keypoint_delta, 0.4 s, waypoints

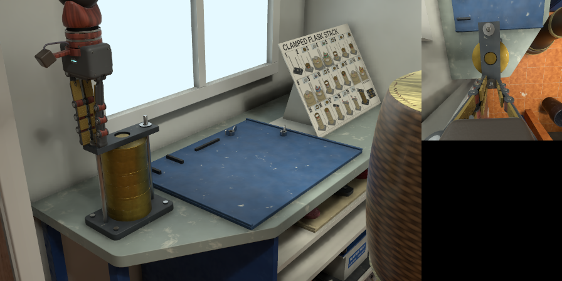R -233 355 898, -1 100 0, 75 1 -67, 23. Base. Camera 568, -1 38 92, 100 3 0

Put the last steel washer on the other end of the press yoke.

R500500499492500509508500495 B500500500
